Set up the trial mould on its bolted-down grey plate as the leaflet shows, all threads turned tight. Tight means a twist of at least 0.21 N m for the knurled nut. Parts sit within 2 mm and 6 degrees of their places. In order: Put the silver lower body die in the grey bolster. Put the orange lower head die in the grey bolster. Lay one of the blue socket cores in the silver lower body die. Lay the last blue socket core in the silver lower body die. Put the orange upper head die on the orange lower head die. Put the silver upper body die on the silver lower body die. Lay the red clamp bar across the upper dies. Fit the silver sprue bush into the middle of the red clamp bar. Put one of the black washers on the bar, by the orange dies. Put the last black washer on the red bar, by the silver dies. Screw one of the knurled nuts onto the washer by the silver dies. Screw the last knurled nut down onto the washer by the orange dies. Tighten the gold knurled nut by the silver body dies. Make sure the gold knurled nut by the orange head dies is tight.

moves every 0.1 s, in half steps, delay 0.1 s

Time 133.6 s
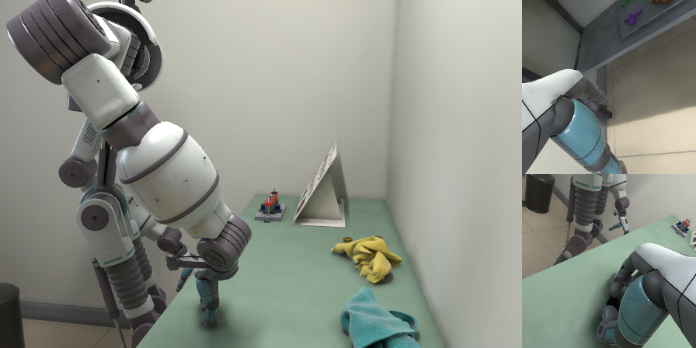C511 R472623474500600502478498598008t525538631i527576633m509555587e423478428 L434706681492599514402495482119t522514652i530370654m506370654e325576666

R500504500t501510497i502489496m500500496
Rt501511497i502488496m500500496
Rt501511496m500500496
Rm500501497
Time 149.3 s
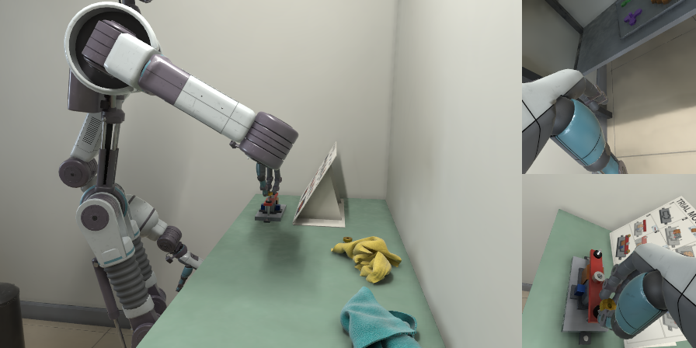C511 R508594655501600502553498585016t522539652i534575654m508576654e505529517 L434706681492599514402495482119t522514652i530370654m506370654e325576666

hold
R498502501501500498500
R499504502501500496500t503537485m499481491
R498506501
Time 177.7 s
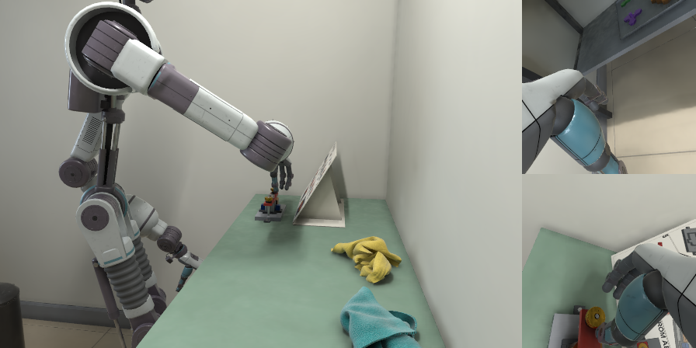C511 R521599695500600500554500584052t518518654i534592655m509591654e504538558 L434706681492599514402494482119t522514652i530370654m506370654e325576666

R474500525t508506500
R484500530t507509500
R499500532t503512499
R512500528t500512499e502488527
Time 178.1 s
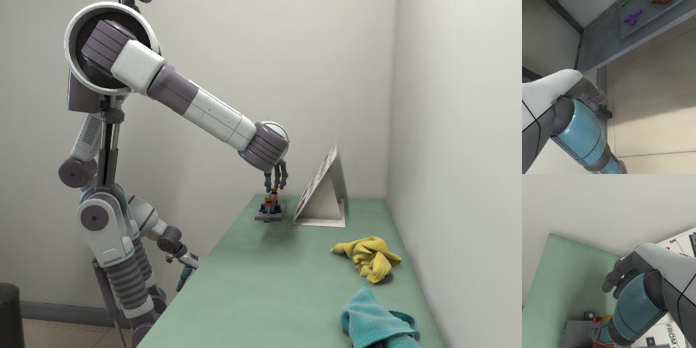C511 R516599700500600500554500584054t527517654i534592655m509591654e502539561 L434706681492599514402495482119t522514652i530370654m506370654e325576666

R521498521t497511498
R528498510t495508499
R529502500t493505499
R526502490t492501500
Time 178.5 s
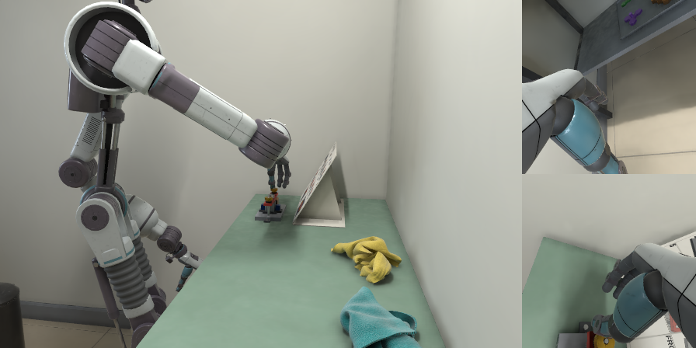C511 R520599703500600500554500584041t528530653i534592655m509591654e503537566 L434706681492599514402495482119t522514652i530370654m506370654e325576666

R521502481t492498500
R513502473t493495500
R502502470t495493501
R496502478t497491501
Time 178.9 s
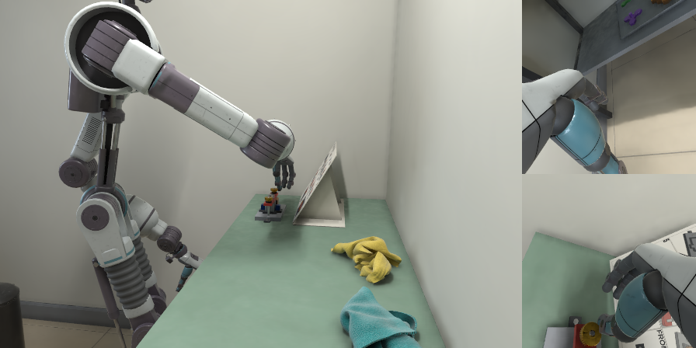C511 R524599699500600500554500584038t520533652i534592655m509591654e504537563 L434706681492599514402495482119t522514652i530370654m506370654e325576666

Rt500489501
Rt502490501
Rt503491501
Rt504493501
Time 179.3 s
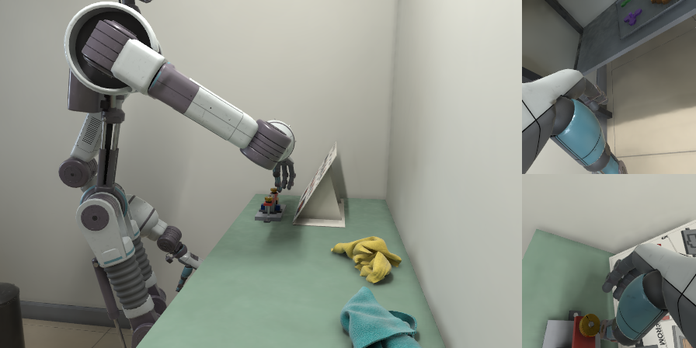C511 R524599697500600500554500584045t517526653i534592655m509591654e504537560 L434706681492599514402495482119t522514652i530370654m506370654e325576666

Rt505495501
R493502498t506496501
R486502494t507497501
R478502488t507498501
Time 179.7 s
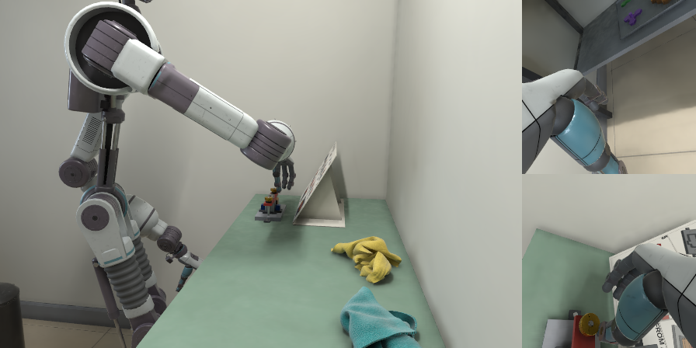C511 R524599697500600500554500584049t517522653i534592655m509591654e504537560 L434706681492599514402495482119t522514652i530370654m506370654e325576666

R471500494t508499501
R468500503t508500500
R469500516t509503500
R476500524t509506500e498500521
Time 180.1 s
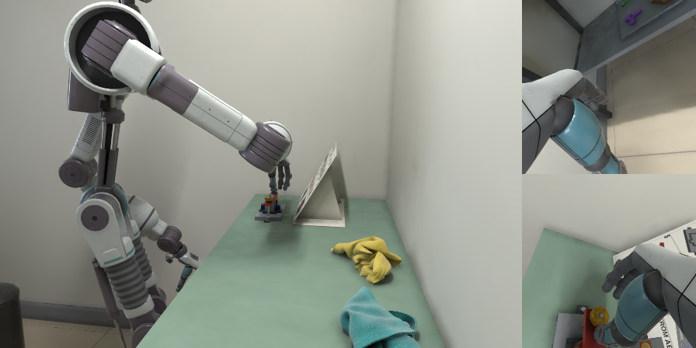C511 R519599695500600500554500584054t520517654i534592655m509591654e503539558 L434706681492599514402495482119t522514652i530370654m506370654e325576666

R486498529t507510499
R498498530t503512499
R510500526t499512499
R517500522t496509499
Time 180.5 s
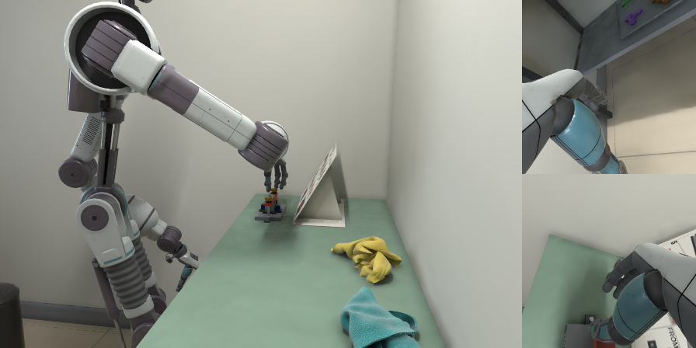C511 R516599701500600500554500584048t529522653i534592655m509591654e503539563 L434706681492599514402495482119t522514652i530370654m506370654e325576666

R508500519t495506499
R489500514t493503499
R469502488t496498500
R464500457t497496501
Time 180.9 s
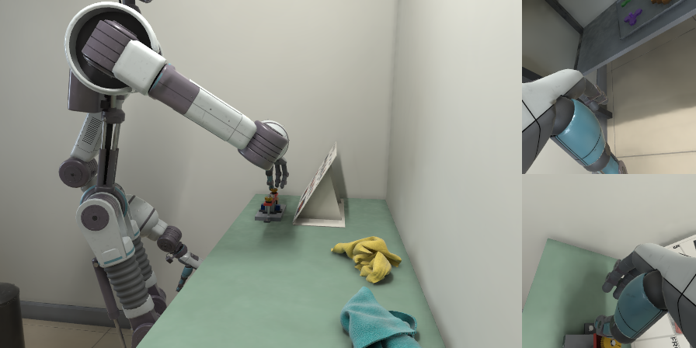C511 R516599704500600500554500584041t523530652i534592655m509591654e502539567 L434706681492599514402495482119t522514652i530370654m506370654e325576666

R488498439t499495501e509502439
R516498437e513492440
R520502461
hold
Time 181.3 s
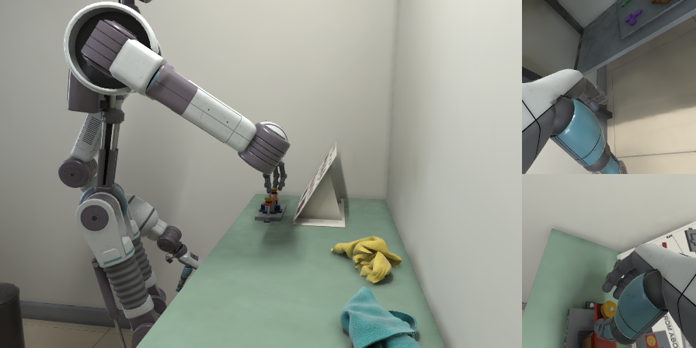C511 R515599692501600500554499584046t522525653i534592655m509591654e503540555 L434706681492599514402495482119t522514652i530370654m506370654e325576666

R499500502
hold
hold
hold
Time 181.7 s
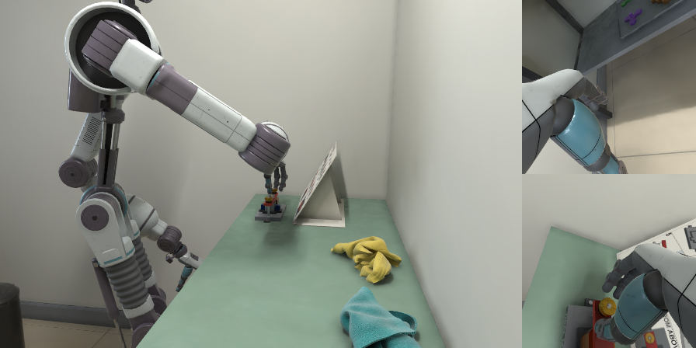C511 R515599692500600500554500584046t522525653i534592655m509591654e503540554 L434706681492599514402495482119t522514652i530370654m506370654e325576666

R500500500500490500500
R500498500502476499500
R499498498502456499500
R496500495502440501500e531448486
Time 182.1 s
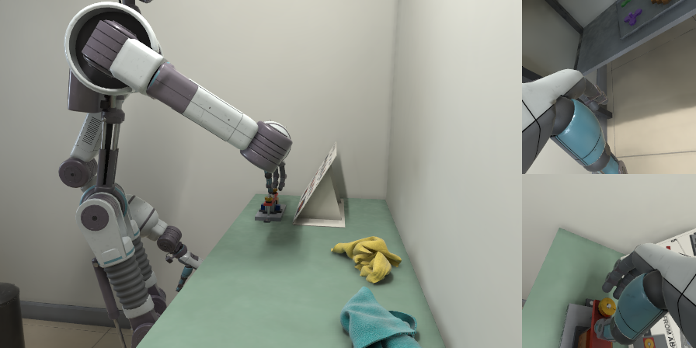C511 R515599692501600501542499591046t522525653i534592655m509591654e504538553 L434706681492599514402495482119t522514652i530370654m506370654e325576666

R501500496502434501500
R502498499502436501500
R502500501501440502500
R502500501501440502500
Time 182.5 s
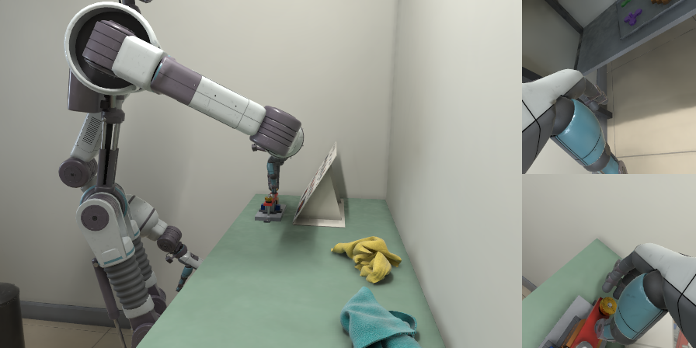C511 R515599691501600502496498600046t522525653i534592655m509591654e511527552 L434706681492599514402495482119t522514652i530370654m506370654e325576666

R500498500501438504500
R500500500501436504500
R501500502501432502500
R501500502501426502500
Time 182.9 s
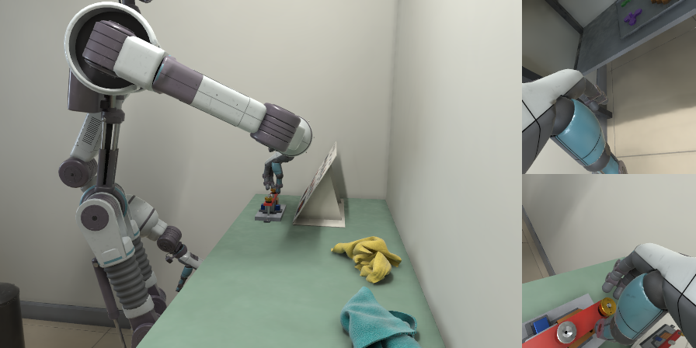C511 R515599691500600502451498587046t522525653i534592655m509591654e511525559 L434706681492599514402495482119t522514652i530370654m506370654e325576666

R499500502498420501500e486488594
R499500502498418501500
R499498504498422501500
R499500502498430501500e475472599
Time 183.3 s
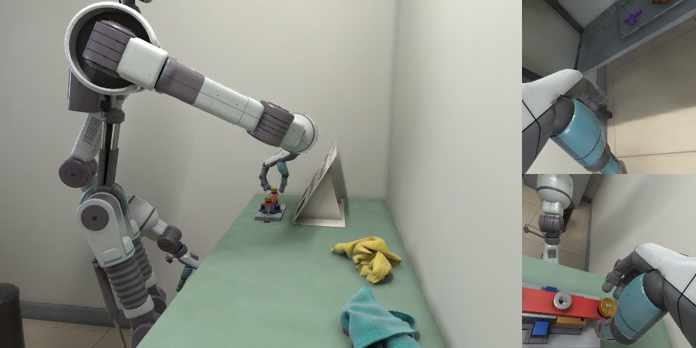C511 R515599691498600502411498545046t522525653i534592655m509591654e508524577 L434706681492599514402495482119t522514652i530370654m506370654e325576666

R500500500498450501500
R500498500498470501500
R499502498498486499500
hold
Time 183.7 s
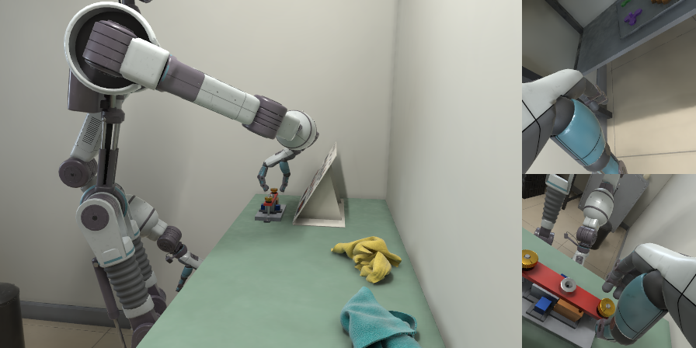C511 R515599692497600501401497514046t522525653i534592655m509591654e504520592 L434706681492599514402494482119t522514652i530370654m506370654e325576666

hold
hold
R501504498t500503500i500498500m500498500
R505506496t500506500i500495500m500495500
R503504497t500509500i500491500m500491500
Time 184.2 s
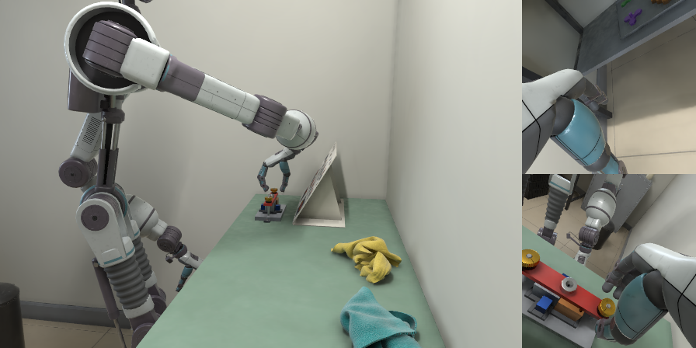C511 R515599691498600500401498513045t522525653i534591655m509591654e503520593 L434706681492599514402495482119t522514652i530370654m506370654e325576666

Rt500510500i500490500m500490500
Rt500511500i499489500m500489500
Rt500510500i499489500m500489500
Rt500501499i499499499m500499499
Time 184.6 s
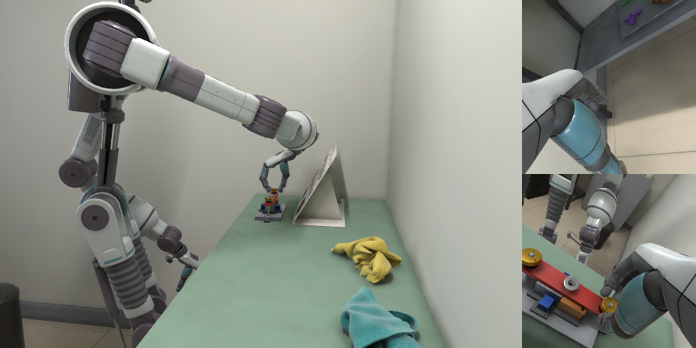C511 R516599691498600500401498513023t522537653i534580655m509580655e503520593 L434706681492599514402495482119t522514652i530370654m506370654e325576666

Rt501516494i499494497m500493496
Rt504533486i498486494m499485492
Rt504534486i498485494m499484492
R500500500500510500500t503530489i498484495m499483493
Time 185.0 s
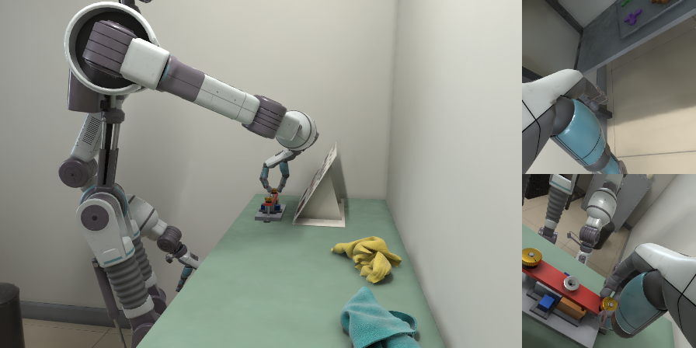C511 R516600691498600500401498513018t522540652i534578654m509579654e503520593 L434706681492599514402495482119t522514652i530370654m506370654e325576666

R500498500500524500500
R500498500500548500500t503533486i497483494m499481492e521514437
R499500498500568500500t502529488i497486495m500483493
R501500498500582500500t503534486i496484494m500481492
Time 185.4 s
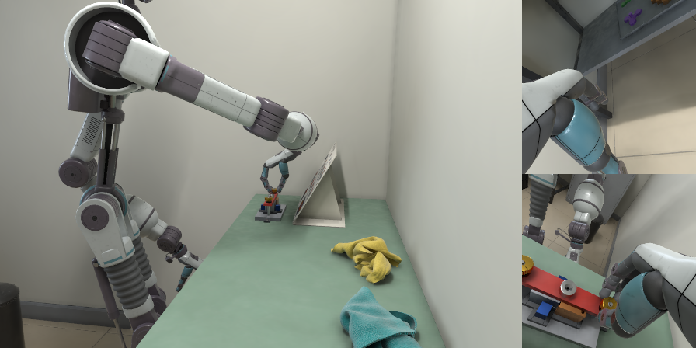C511 R516600691498600500405498532017t523540652i535576654m508578654e506522586 L434706681492599514402495482119t522514652i530370654m506370654e325576666

R502500499500586500500t504538483i496482493m500479490e522516391
R502500499502582499500t504542480i495479492m499477489
R502500499502576499500
R504502499502572499500
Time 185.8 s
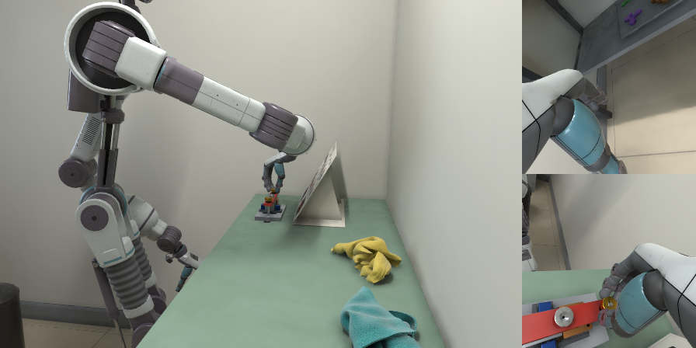C511 R515600691499600500441499581017t522540652i535576654m510579654e510525565 L434706681492599514402495482119t522514652i530370654m506370654e325576666

R504502499502568499500t506542480e498512446
R504502499502566499500e482538455
R506502498500566500500
R506502498499566498500e479542477
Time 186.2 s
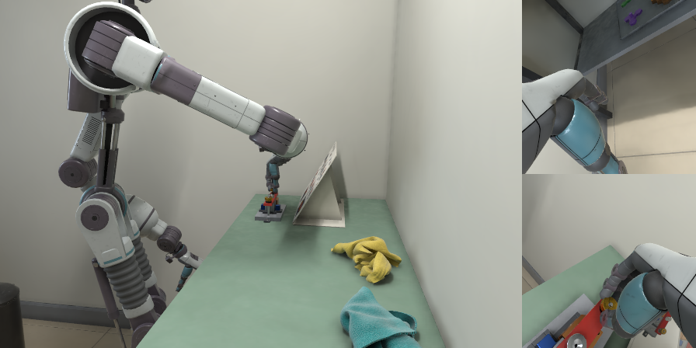C511 R515599691499600502488498599017t519540652i534576654m511579654e510528553 L434706681492599514402495482119t522514652i530370654m506370654e325576666

R506502498499568496500t511542480i497480492m496475488
R508502498499574498500
R508502498499584498500
R506502500499590496500
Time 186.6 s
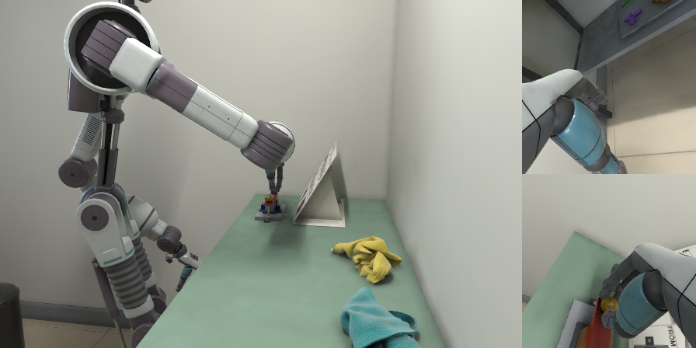C511 R514599691499600502538498592015t516541652i536575654m507577654e504539550 L434706681492599514402495482119t522514652i530370654m506370654e325576666

R506502500497592497500t515541480m501478490e450558555
R506502500497592497500
R508502500497592497500
R504500501495588497500t518542480i493478491m500483491e454526591
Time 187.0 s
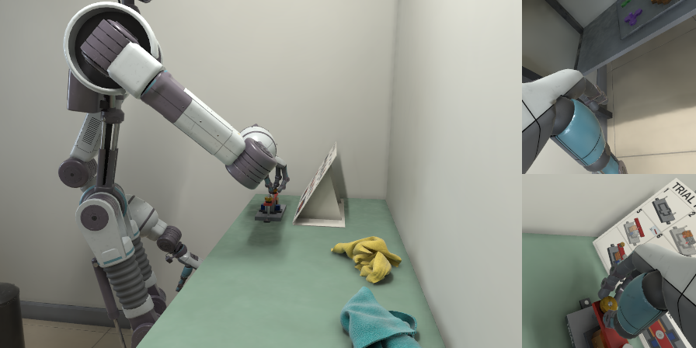C511 R515599691501600502587498549013t514541651i537576654m507574653e492552560 L434706681492599514402495482119t522514652i530370654m506370654e325576666

R501502504495582497500t519542479i493476490m500486493e488486591
R500500508497562497500i493474489m500497499e512462574
R502500508496540499500t520540480i494473488m501500501e516462552
R503498510496520501500t513537482i496477491m500496498e509476537
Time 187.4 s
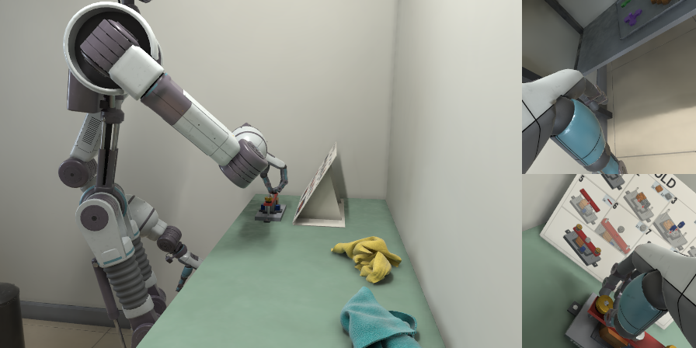C511 R515600690502600501600498493005t513545650i534578655m508562648e488553575 L434706681492599514402495482119t522514652i530370654m506370654e325576666

R503498511498508501500e504488522
hold
Rt516534485m500497498
Rt514528488i496482493
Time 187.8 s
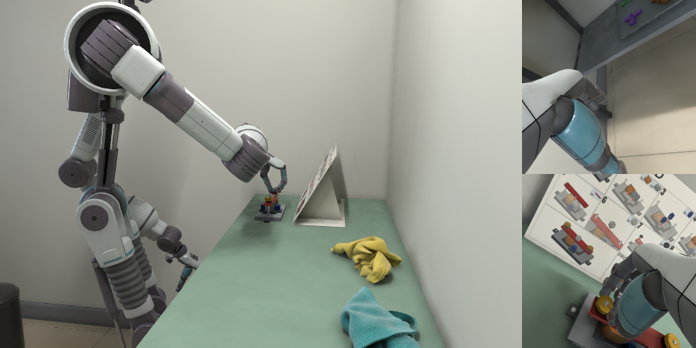C511 R515600690502600500599498483002t510547649i535577654m508562648e489550579 L434706681492599514402495482119t522514652i530370654m506370654e325576666

Rt508507499i499494498m500495498
R497500511t502494502i501503501m499496498e509484508
R497500511i501503501m499496498e511482507
R497498509t503495501i500503500m500497498
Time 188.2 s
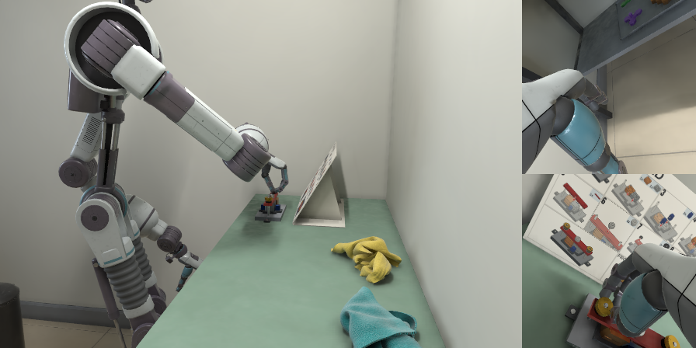C511 R516600690502600500599498483000t507550647i535575654m508566650e490549579 L434706681492599514402495482119t522514652i530370654m506370654e325576666

R496486507t504497501i500503500m500498498
R496468507498494501500t505496501i500504500m500500498
R497452503498466501500t507491502i500506500m500508500
R496446495499432502500t509487503i499509500m501516503e557456431
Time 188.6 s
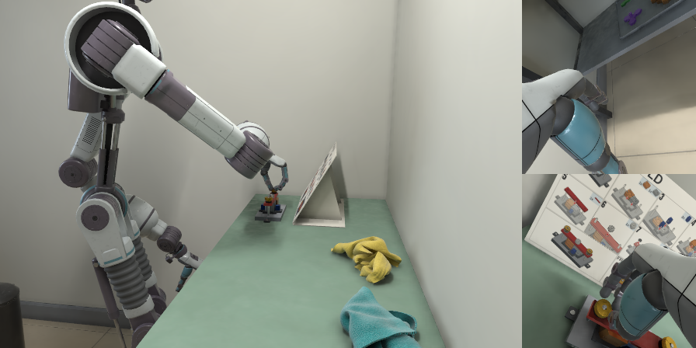C511 R516597691502600500599498485008t509544649i535580654m508566649e492547580 L434706681492599514402495482119t522514652i530370654m506370654e325576666

R495462468499412502500t508486503i499511500m501520505e566452386
R491484442501404504500t506488503i499510501m501516505e559454357
R489498428501402504500t504492502i500505501m500510503e547452344
R488498426501402504500i500501500m500505501e539442353
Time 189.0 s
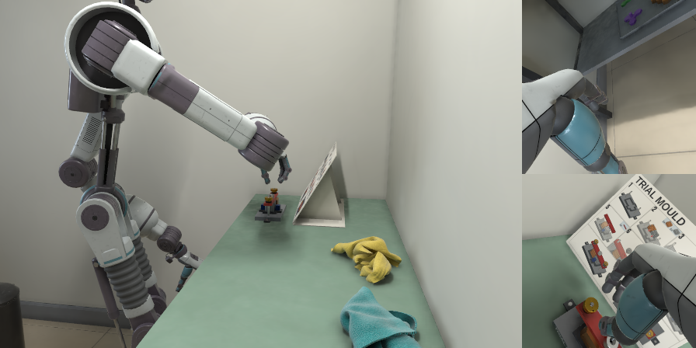C511 R514589685502600500591498542039t518529652i534592654m509586653e504538558 L434706681492599514402494482119t522514652i530370654m506370654e325576666

R487498429501404504500i500498499e532430369
R486500431502408506500t501500500i500498500e528422391
R490498438502416506500i500499500e526418419
R492502446501428504500e523424445
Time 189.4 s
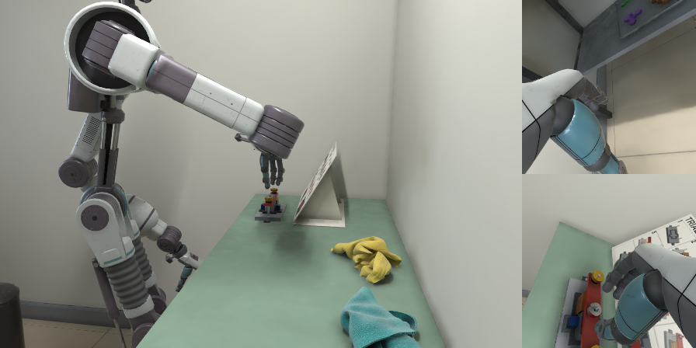C511 R511589669502600500541499591046t521525653i534592654m509591654e511523531 L434706681492599514402495482119t522514652i530370654m506370654e325576666

R492502452501434504500
R494504460501436504500
R497512470501440504500
R497518476501442504500
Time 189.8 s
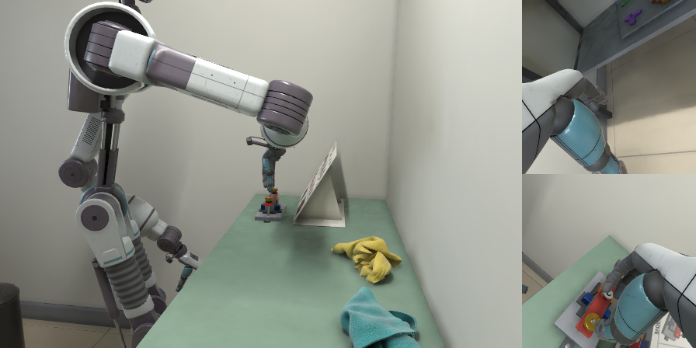C511 R509589659501600501491499600046t521525653i534591655m509591654e516509522 L434706681492599514402495482119t522514652i530370654m506370654e325576666

R497520484501446504500
R498520492501456502500
R498516499501472502500
hold
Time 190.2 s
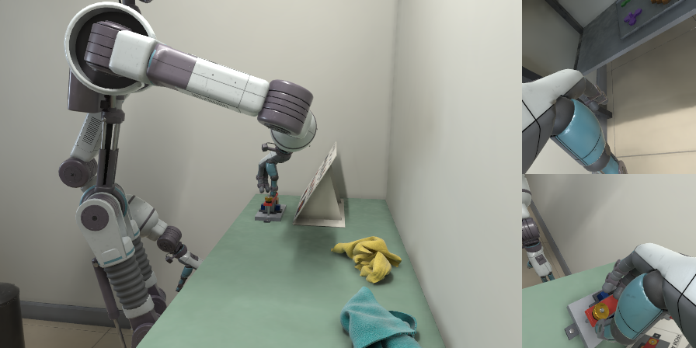C511 R509593655500600502454498589046t521525653i534591655m509591654e516510524 L434706681492599514402494482119t522514652i530370654m506370654e325576666

hold
hold
R501510498t500504500i500497500m500497500
R501520498t500507500i500493500m500494500
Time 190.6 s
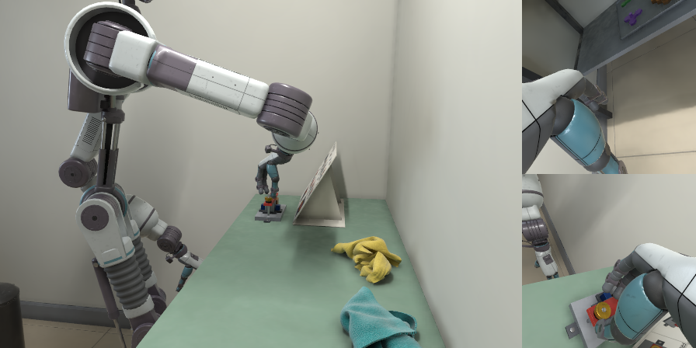C511 R509594655499600502450497587046t521525653i534591655m509591654e515512525 L434706681492599514402495482119t522514652i530370654m506370654e325576666

R501524498t500510500i500490500m500491500
R501520498t500511500i500489500m500490500
R500512500t500511500i500489500m500489500
Rt500509500i500495500m500490500
